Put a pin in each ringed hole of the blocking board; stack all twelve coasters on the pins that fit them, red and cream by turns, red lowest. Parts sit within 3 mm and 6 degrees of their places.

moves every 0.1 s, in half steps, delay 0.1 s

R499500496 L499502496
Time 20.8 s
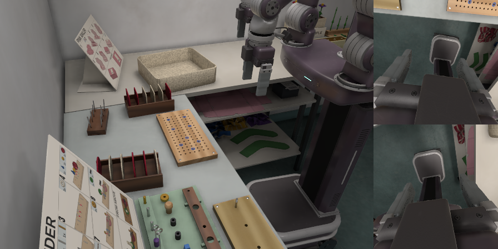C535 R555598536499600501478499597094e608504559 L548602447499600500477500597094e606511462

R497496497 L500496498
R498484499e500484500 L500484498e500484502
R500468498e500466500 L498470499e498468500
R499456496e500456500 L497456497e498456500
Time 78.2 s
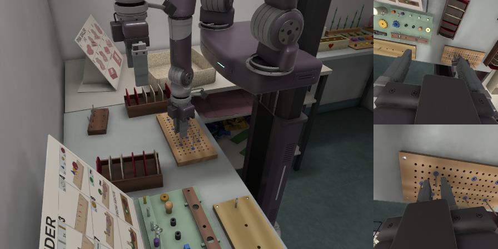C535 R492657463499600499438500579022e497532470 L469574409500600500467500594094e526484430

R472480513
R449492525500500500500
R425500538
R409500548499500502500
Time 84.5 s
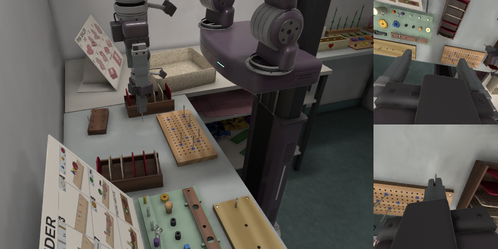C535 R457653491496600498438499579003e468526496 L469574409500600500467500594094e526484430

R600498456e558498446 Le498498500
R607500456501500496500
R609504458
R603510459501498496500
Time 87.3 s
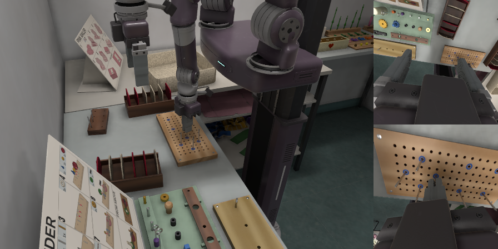C535 R498664475500600500438500578003e497536470 L469574409500600500467500594094e526483430

hold
hold
R502510500500500500519
hold
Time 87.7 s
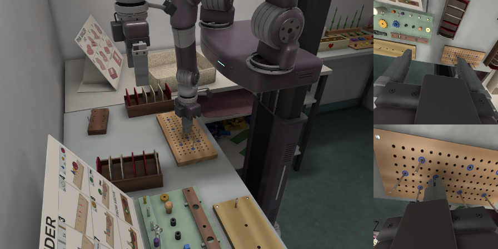C535 R498664475500600500438500578003e497538469 L469574409500600500467500594094e526483430

hold
hold
R502496500
R502492500
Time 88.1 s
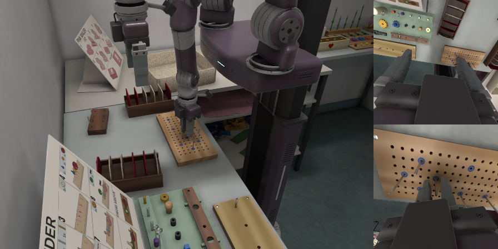C535 R498666475500600500438500578022e497539469 L469574409500600500467500594094e526483430

R501484498
R501464498
R501448498
R502450500
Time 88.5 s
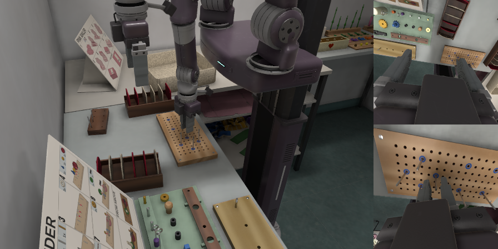C535 R498662475500600500438500578022e497535470 L469574408500600500467500594094e526483430

R496462501
R474478504
R449492511
R422500518500500498500
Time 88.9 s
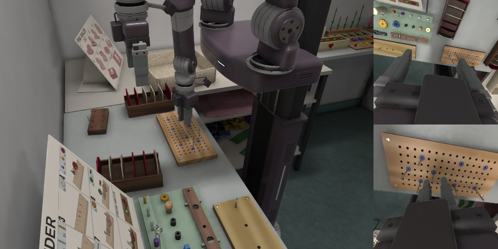C535 R495654475500600500438500578022e496527473 L469574409500600500467500594094e526483430

R405500522
R395500525
R393500525
R393498525e443506560 Le500502500
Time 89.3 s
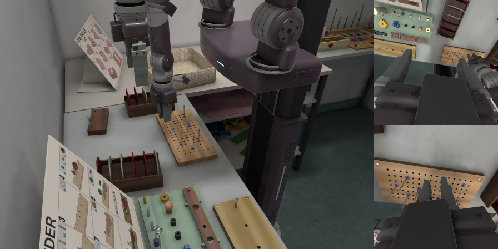C535 R477654480501600499438501578022e481527482 L469574409500600500467500594094e526483430

R392498523e451510560
R392496521e457512556 Le500502502
R391498526500500502500
R391498528505500505500
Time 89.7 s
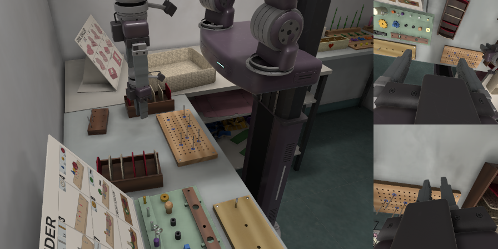C535 R452653486501600500438501578022e469528494 L469574409500600500467500594094e526484430

R391500526507500504500
R391498526
R391498526503500503500
R393500525503500503500
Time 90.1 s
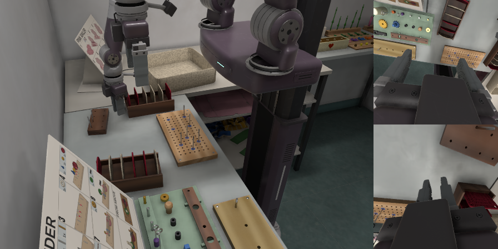C535 R429653492500600503438498578022e460533501 L469574408500600500467500594094e526484430

R395500525503500503500
R403498523
R414498520
R443498512
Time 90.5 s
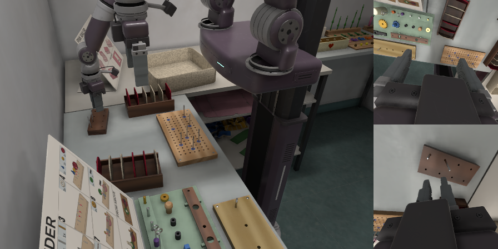C535 R408653497499600504438496578022e453542507 L469574409500600500467500594094e526484430

R470500505
R490500501
hold
hold
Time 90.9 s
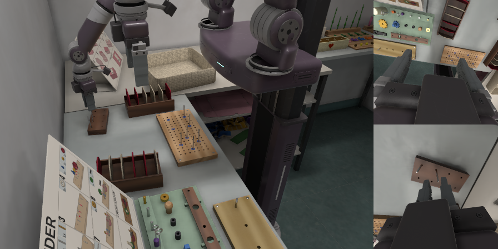C535 R402654499499600504438496578022e451547509 L469574409500600500467500594094e526484430

hold
R502500501499500502500
R501504504494500501500
R500510506490500501500
R500518506488500501500
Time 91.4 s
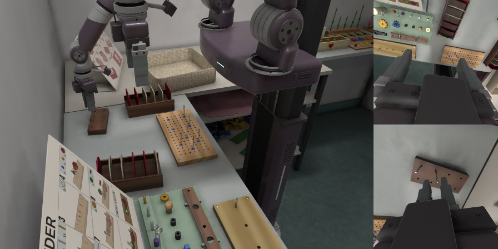C535 R402654500498600502438497579022e451547510 L469574408500600500467500594094e526484430

R499532502492500502500
R500542500
R501536498
R501524498
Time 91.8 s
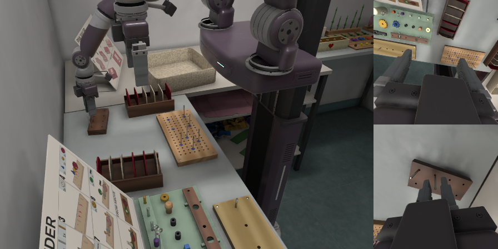C535 R401662500497600497438501579022e450552512 L469574409500600500467500594094e526484430

hold
R504504499
hold
R504498499500500500478
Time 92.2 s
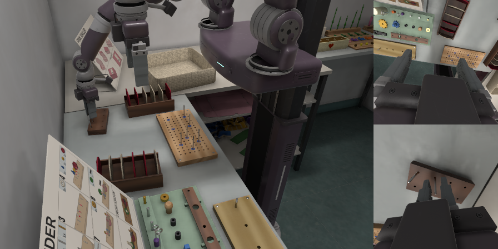C535 R401664500497600497438501579022e450555512 L469574409500600500467500594094e526484430

hold
hold
hold
hold
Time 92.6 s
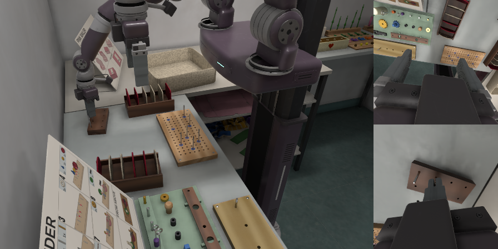C535 R401664500497600497438501579003e450555512 L469574409500600500467500594094e526484430

R502492500
R502482500
R504464499
R506448500
R510448499
